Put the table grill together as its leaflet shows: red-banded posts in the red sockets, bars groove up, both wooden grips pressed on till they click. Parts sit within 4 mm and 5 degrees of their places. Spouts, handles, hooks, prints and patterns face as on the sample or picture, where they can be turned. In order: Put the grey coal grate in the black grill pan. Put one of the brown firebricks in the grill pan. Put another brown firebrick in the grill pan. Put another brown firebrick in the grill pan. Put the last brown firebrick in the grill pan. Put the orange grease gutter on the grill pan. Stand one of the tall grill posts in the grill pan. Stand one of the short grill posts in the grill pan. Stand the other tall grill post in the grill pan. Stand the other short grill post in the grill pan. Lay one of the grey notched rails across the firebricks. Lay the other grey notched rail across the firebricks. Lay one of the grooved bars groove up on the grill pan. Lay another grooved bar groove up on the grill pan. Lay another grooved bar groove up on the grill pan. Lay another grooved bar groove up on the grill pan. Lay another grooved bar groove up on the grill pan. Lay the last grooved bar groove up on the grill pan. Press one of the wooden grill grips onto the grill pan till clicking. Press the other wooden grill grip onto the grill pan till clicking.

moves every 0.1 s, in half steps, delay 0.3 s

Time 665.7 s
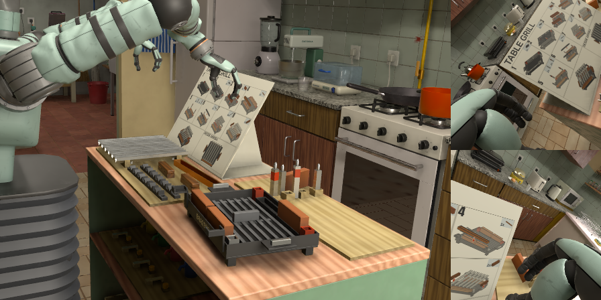C516 R504564598509599514595496469029t512519605i518560606m504560606e471508526 L434561701500600499400500498040t513487604i518435605m503434605e344545695

R588528450506530498500
R588528450506530498500e518546503
R585532450504528499500
R576542454504524499500
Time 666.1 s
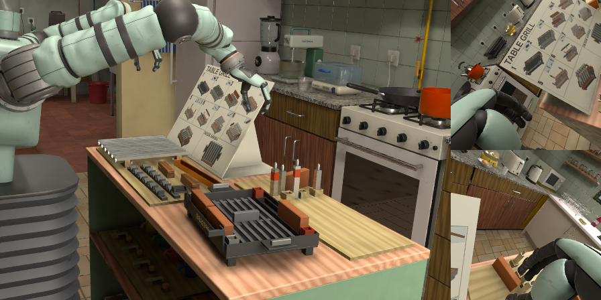C516 R524570587512598515586497448029t512519605i518560606m504560606e474514522 L434561701500600499400500498040t513487604i518435605m503434605e343545695

R564554464504520499500
R544560475503516497500
R526564484502510499500
R514566492502504499500
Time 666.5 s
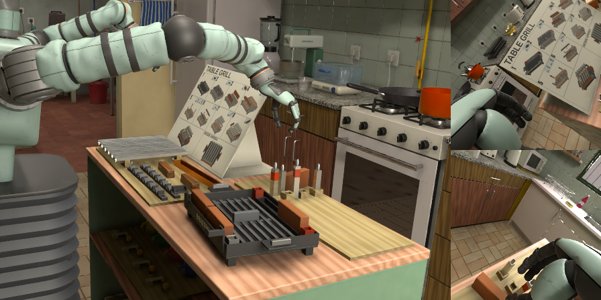C516 R542579577514598515573500432029t512519605i518560606m504560606e477523523 L434561701500600499400500498040t513487604i518435605m503434605e343545695

R505566496
R499552496
R497536497
R497518497
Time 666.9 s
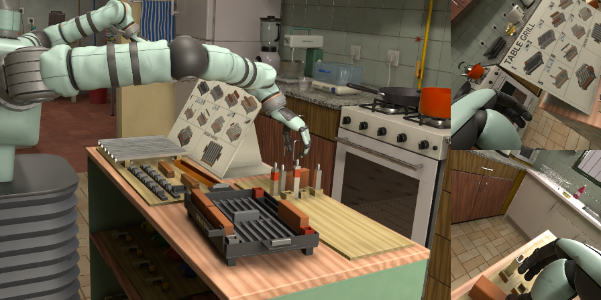C516 R548594574516598515569500427029t512519605i518560606m504560606e479534526 L434561701500600499400500498040t513487604i518435605m503434605e343545695

hold
hold
hold
hold
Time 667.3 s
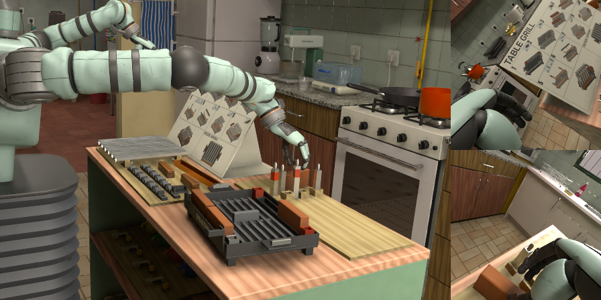C516 R548602574516597515569500428029t512519605i518560606m504560606e480539527 L434561701500600499400500498040t513487604i518435605m503434605e343545695

R499496498
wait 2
R496510498500502500500
R495524497
R497530497
R497526497502500499500t500504500i500495500m500497500
R497514497t500506500i500493500m500494500
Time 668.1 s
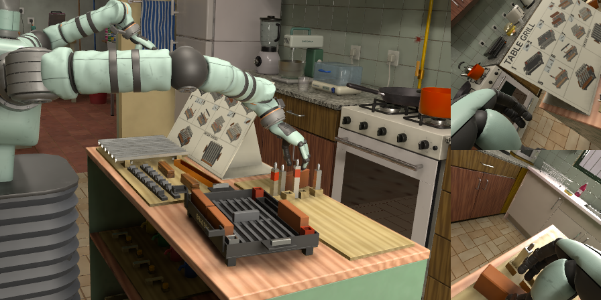C516 R548602574516597515568500427029t512519605i518560606m504560606e480539527 L434561701500600499400500498040t513487604i518435605m503434605e343545695

Ri500493500
Rt500505500i500493500m500494500
Rt500504500i500493500m500494500
Rt500500499i500498499m500494500
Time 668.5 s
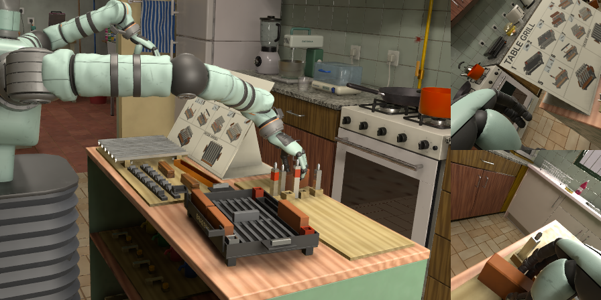C516 R548608574517597516568500427023t513521605i518556606m504558606e480543528 L434561701500600499400500498040t513487604i518435605m503434605e343545695

Rt500503499i500496498m500499499
Rt501508498i499494498m500499499
Rt501514497i499492498
Rt501515496i499491497m500497498
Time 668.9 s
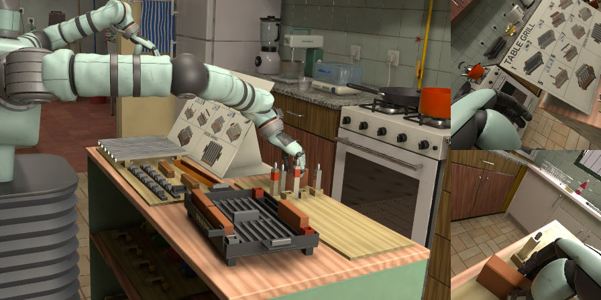C516 R548608574517597516568500427016t512523605i518551607m504552606e480543528 L434561701500600499400500498040t513487604i518435605m503434605e343545695

hold
Rt502513496i500490497m500496498
hold
hold
